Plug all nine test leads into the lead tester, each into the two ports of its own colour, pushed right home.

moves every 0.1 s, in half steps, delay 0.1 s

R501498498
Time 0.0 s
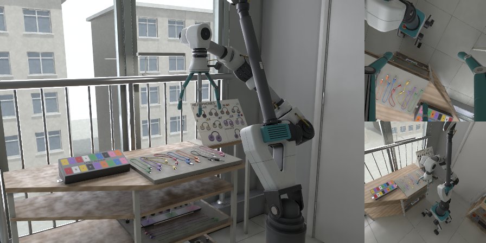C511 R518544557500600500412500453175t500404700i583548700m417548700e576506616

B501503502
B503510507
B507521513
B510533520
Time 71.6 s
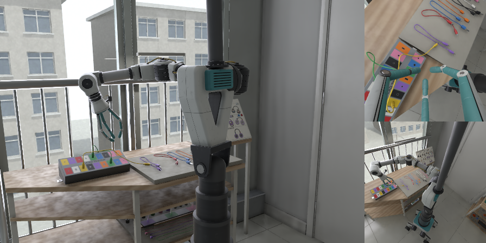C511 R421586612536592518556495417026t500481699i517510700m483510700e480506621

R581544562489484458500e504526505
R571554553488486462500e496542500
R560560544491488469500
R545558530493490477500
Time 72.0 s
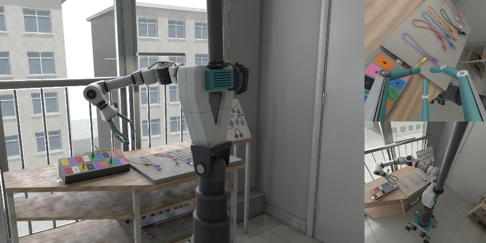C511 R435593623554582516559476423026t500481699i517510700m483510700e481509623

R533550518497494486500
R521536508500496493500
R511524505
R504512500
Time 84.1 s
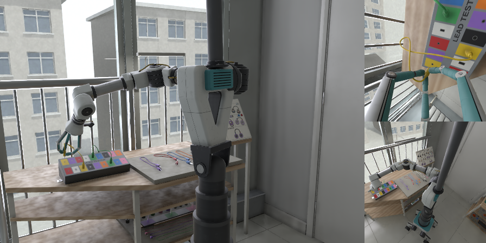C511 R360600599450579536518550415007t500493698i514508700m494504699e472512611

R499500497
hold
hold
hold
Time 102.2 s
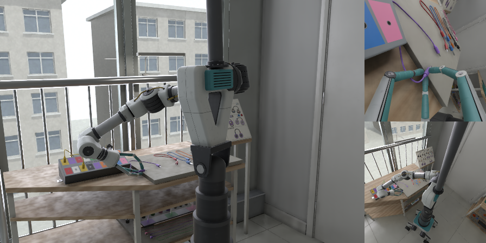C511 R448627604571555545570458442012t500490700i515508699m491505701e468539597

Rt500511496i486492495m513493494
Ri485492495m513492494
Rm513492494
hold
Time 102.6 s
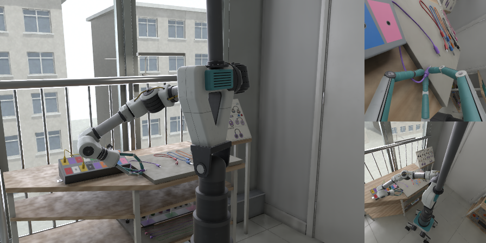C511 R448627604571555545570458442009t500492699i514507699m493505699e468539597

hold
R501488498501500503500t500511496i483491494m515491493
R499474497500502507500t500512496i482491494m516490493
R495452497499504516500t500512495
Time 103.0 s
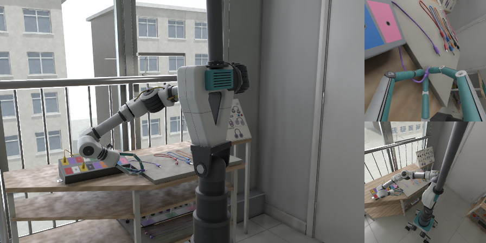C511 R448626604570555545570459442008t500492699i513507699m493504699e469538598

R492438497496508526500t500508497i488494495m511493495
R488430497495510535500i488493495
R485430498495514542500t500508497i487493495m512493495
R482432496496514545500t500510496i485492494m514492494
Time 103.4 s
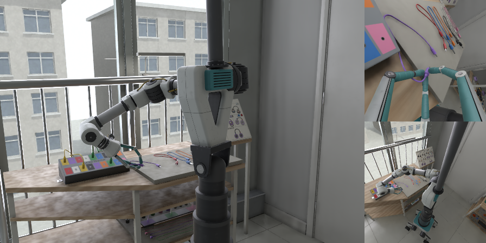C511 R446618604563566542573468440008t500492698i514507699m493504699e471529606

R477436495495516546500t500508497i487493495m512493495
R474438493493514545500m511493496
R471442494492514547500
R466444493493514545500
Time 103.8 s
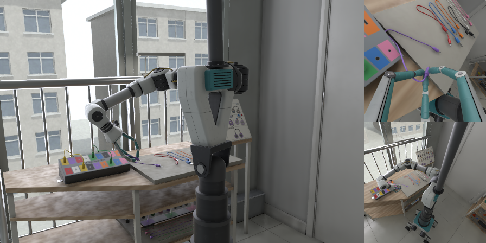C511 R441609603547581535574485434008t500492698i514507699m493504699e477517619

R465448492495516546500
R463452491495516546500
R462454493495514546500
R460458492494514548500
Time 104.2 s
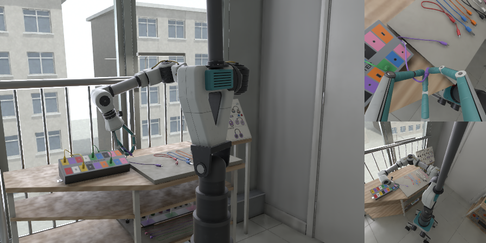C511 R434602602526592528570502429008t500492698i513507699m493504699e485508627

R459462491494514548500
R459468491494514548500e544476535
R458470492495514546500
R458476492495514546500
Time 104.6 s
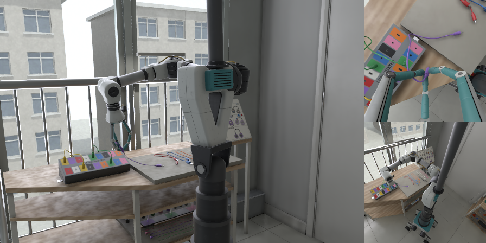C511 R426596600502597524561517423008t500492698i513507699m493504699e492503633

R458480492495514546500
R459486494494512548500
R459492494494512548500
R461498495494514548500
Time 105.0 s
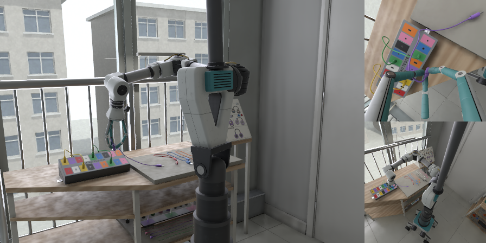C511 R417593600479595522549530418008t500492698i513507699m493504699e498501638

R461504495495514546500
R459510498496514545500
R458520500495512542500
R453534504496508533500
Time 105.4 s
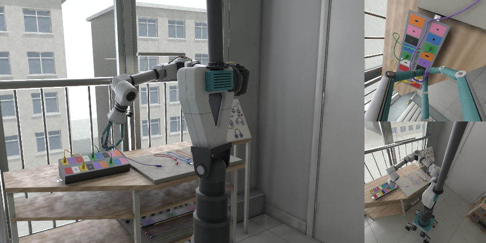C511 R408594599454586521532538413008t500492698i513507699m493504699e503505642

R451548507497506524500e490544496
R456552510
R466552509
R481542507
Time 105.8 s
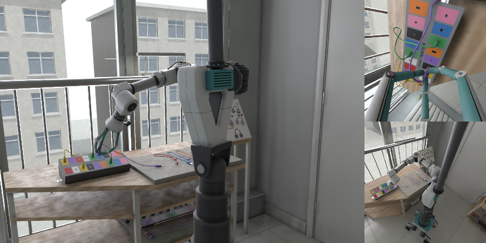C511 R401601601446582521525540412008t500492698i513507699m493504699e502510641

R490528505
hold
hold
hold
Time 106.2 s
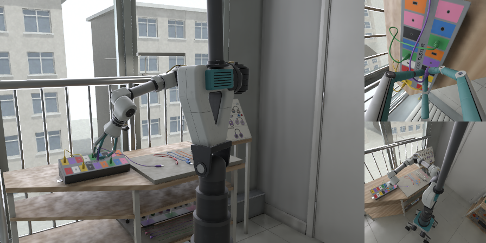C511 R399606602446581521525540412008t500492698i513507699m493504699e501514641

R497508498502502497500m512493494
R494516501503504495500t500509497i486492495m513493494
R492522502504504493500
R493522503
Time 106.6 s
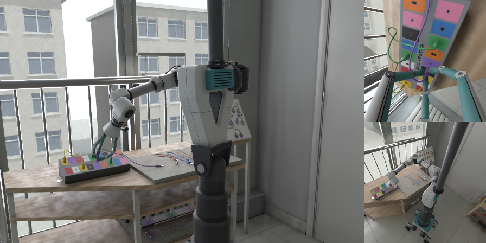C511 R398608603448582523525540412008t500493698i514507699m493504699e499515639

R495518504502502497500
R498516503
R498514503
R498514503
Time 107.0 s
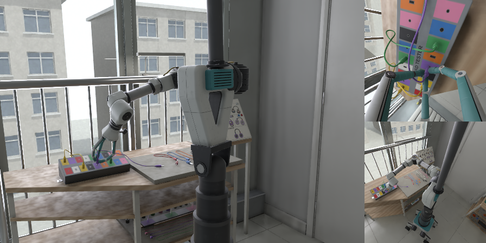C511 R398611603449583524525541412008t500493698i514507699m493504699e498517638

R497518505t500510497i484492494m514492494
R499522506t500511496i483491493m516491493
R497524508t500513495i481489492m518490492e498510499
R499522506t500514495i480489492m519490491
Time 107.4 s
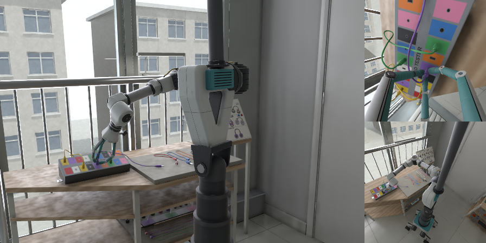C511 R397613604449583524525541412007t500492698i513507698m493503699e498518638

R499520506
hold
hold
hold
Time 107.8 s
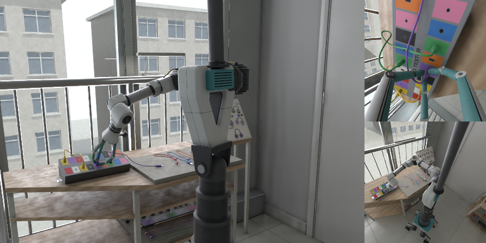C511 R397615605449583524525541412006t500493698i511508698m492501698e497518638

R500504500
R499498497t500513495i482488493
R500496496t500508497i487491496m513496495
Rt500497500i497497499m502502499
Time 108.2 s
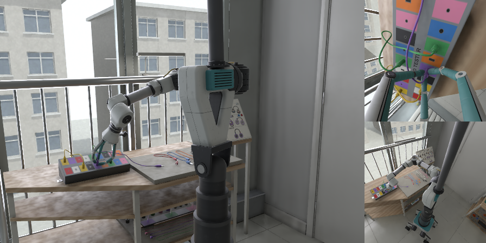C511 R397614605449583524525541412007t500493698i512508698m492501699e497518638

Rt500490502i503500501m494507501
Rt500490502i504501501m493507501
Rt500491501m493507501
Rt500495500m497502500
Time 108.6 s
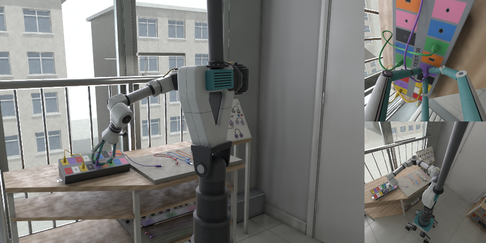C511 R397614605450583524525541412020t500483700i515509699m486508700e497518638

Rt500496500
Rm501499500
R501494498t500499500
R502490497t500501500
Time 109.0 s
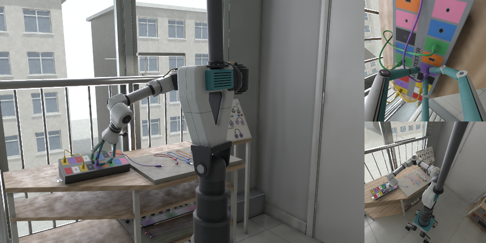C511 R397614605449583524525541412025t500479699i516509699m485509700e497518638

R500486496500500496500
R500482493497502489500t500501501
R498472492496504476500t500501501
R496462491492506467500t500499500i501501500m498501500
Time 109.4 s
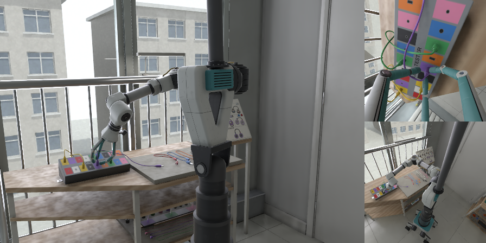C511 R398613604452585524525539412024t500481700i516509699m485509700e497517638

R498446487492506460500t500498500
R504434486491504457500
R518418486491500457500
R534408491490496456500t500499500
